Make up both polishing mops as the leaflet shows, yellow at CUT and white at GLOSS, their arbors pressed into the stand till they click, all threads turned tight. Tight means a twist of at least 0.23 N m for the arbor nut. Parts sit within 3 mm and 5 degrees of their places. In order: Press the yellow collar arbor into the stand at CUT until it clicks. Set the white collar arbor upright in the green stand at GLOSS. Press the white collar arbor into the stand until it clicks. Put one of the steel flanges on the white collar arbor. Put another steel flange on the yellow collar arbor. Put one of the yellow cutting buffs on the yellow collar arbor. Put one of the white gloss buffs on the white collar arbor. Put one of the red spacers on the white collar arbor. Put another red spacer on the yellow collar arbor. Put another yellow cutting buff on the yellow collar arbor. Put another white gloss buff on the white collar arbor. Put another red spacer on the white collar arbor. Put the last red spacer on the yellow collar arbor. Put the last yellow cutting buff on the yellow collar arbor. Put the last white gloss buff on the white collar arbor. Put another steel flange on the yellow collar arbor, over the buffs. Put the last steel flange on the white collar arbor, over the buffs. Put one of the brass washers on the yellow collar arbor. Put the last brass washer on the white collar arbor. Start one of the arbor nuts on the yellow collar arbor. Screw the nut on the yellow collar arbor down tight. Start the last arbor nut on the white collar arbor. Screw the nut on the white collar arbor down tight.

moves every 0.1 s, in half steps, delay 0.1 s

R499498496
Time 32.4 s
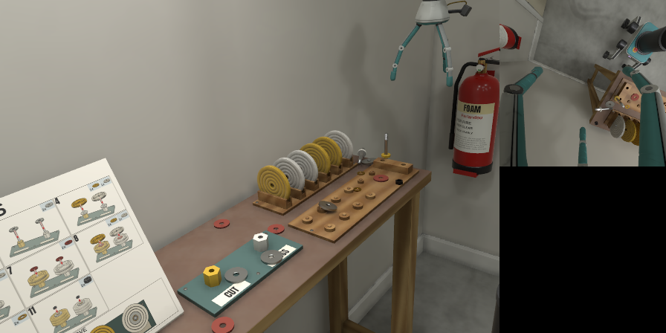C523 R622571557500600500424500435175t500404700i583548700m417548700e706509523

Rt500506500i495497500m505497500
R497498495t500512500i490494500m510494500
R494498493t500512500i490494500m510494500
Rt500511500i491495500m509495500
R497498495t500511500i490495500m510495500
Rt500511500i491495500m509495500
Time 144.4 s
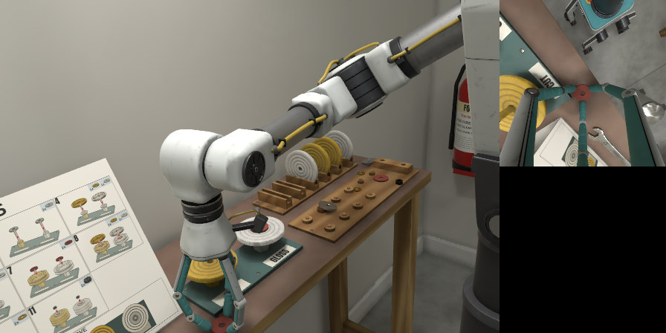C523 R477623389500600499467499406030t500478699i518510699m481511699e546546449

hold
Rt500504499i493496498m507496498
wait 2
R502496500
R502486500
R500466502
R499444504
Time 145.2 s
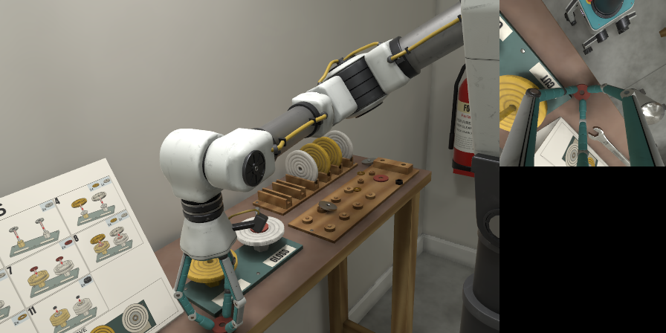C523 R477622389500600499467499406024t500481698i515508699m484510698e546546449

R496416517e490458527
R494394536
R490382554
R487382569
R486390581
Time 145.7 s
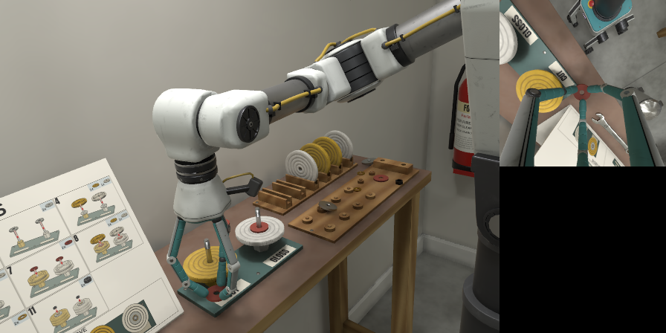C523 R476604395500600499467499406024t500481698i515508699m484510698e545536457

R483402588
R481442590
R484484584
R488516558
R494526530502500500500
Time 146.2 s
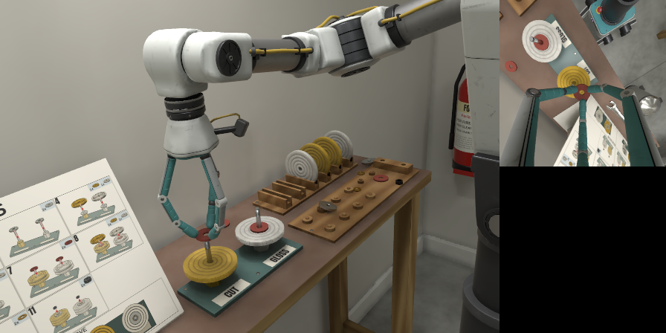C523 R473591411500600499467499406024t500481698i515508699m484509698e547530464

R498520509
R500512500
hold
hold
hold
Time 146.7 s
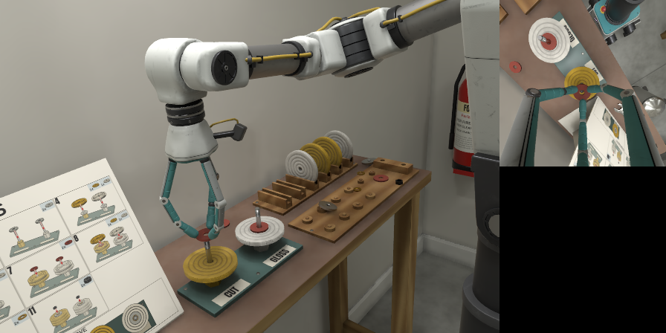C523 R472595415500600500467500406024t500481698i515508699m484509698e548531465

hold
R497500497
R495504497
R495506497
R497508497
R499508496
R500508498
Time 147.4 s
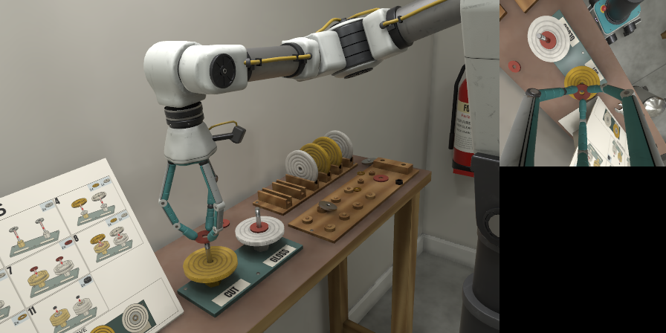C523 R471596415500600500467500406024t500481698i515508699m484510698e548531464

R500510498
R500510498
hold
hold
R498506498
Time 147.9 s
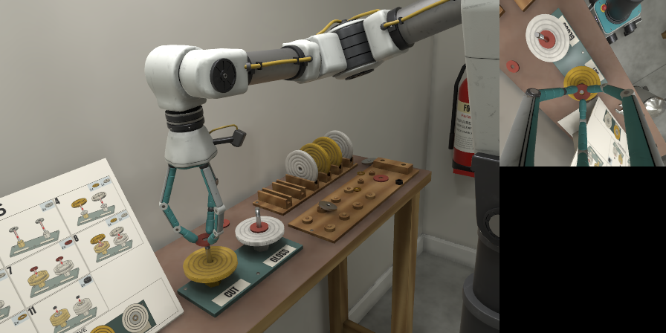C523 R471597415500600500467500406024t500481698i515508699m484509698e548532464

hold
hold
R497498497
R499498494
R501498494
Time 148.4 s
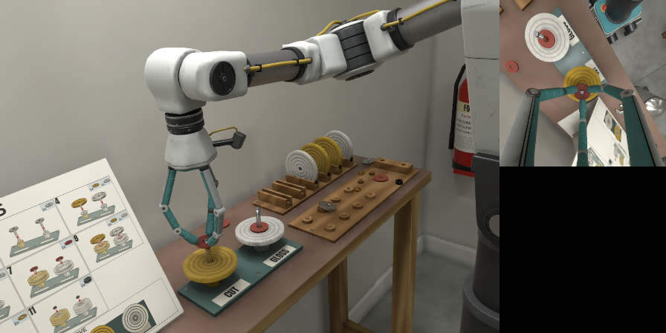C523 R471598415500600500467500406024t500481698i516508699m484509698e548532464

Rt500504499i493497498m505497499
R503498495t500502500i495498499m503499500
R503498497
R504498499m503499499
R502498502t500503499
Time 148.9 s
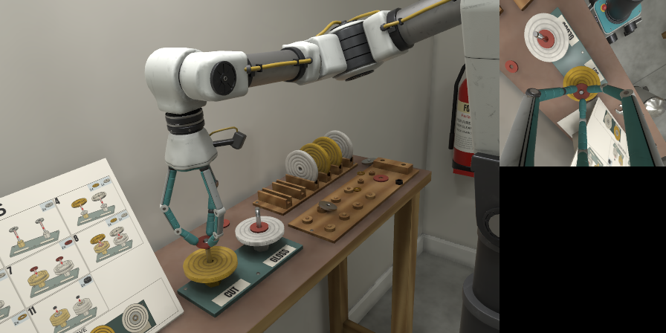C523 R471598414500600500467500406024t500480699i515508699m484509699e548532464

R498498502
Ri496498498
R496498499
R497500497m504497498
R499500496i496498499m503498499
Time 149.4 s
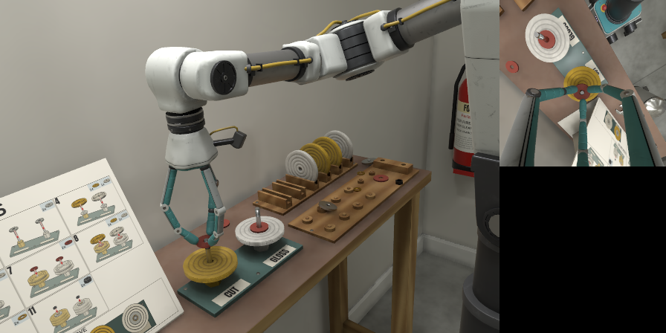C523 R471598415500600500467500406023t500482698i515509699m484510699e548532464

Rt500501500i495498499m501499500
Rt500502499i494497498m502499499
Rt500499500i496498499m499500500
R500498498t500499500m499500500
Rt500500501i495498498m501500500
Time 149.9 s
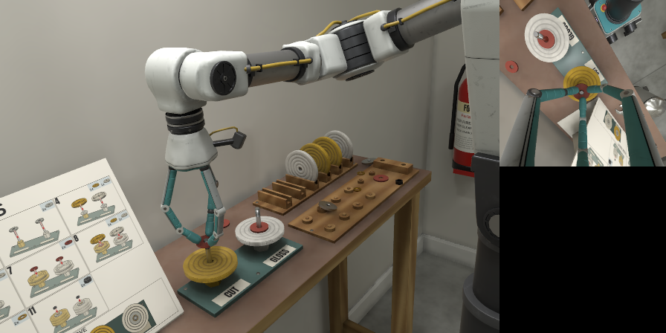C523 R471598415500600500467500406018t500484697i515508698m488507697e548532464

Rt500499501i498499500m499501501
R500502498
R499506496i498499499
R501518496
R501530496
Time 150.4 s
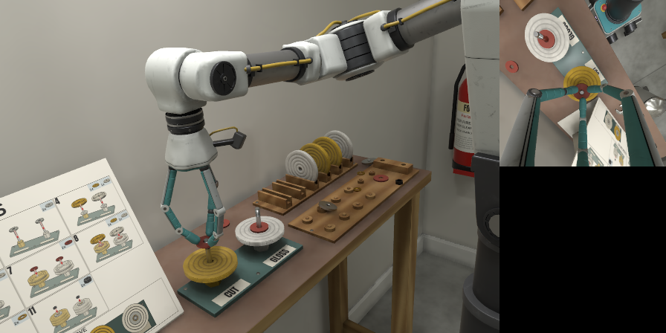C523 R471598415500600500467500406021t500482699i515508699m487508698e548532464

R502542498
R500546498m499500500
R500540498t500498500i499500500m498501500
R499528496t500495500i505503501m494503500
R501514496t500492501i510506502m491505501
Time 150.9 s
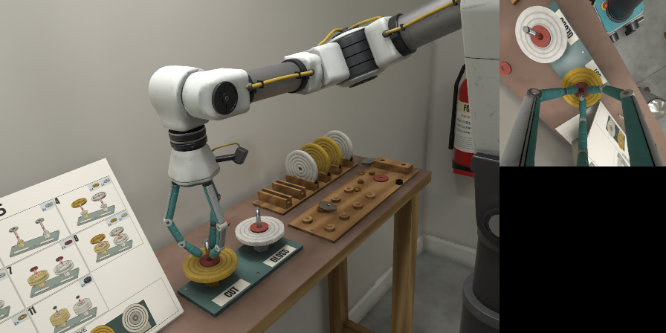C523 R471606415500600500467500406020t500482699i513507698m486508698e549535463

Rt500493501i510506501m492505501
hold
Rt500498500
hold
hold
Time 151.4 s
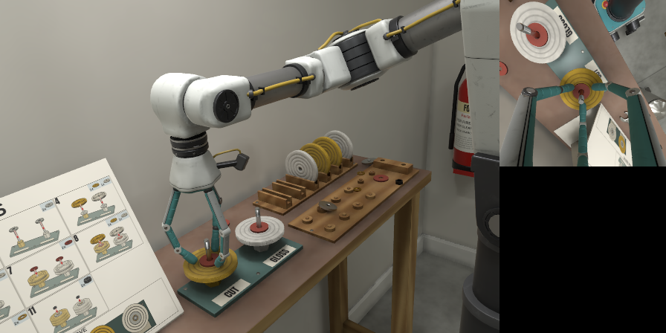C523 R471608415500600500467500406042t500473699i524514699m476514699e550536463

R500482498
R500464498
R500440498
R500426502t500503500i498499500m502499500
R507422533506504507500t500505500i496498500m503498500
R517426568513510513500m503498500
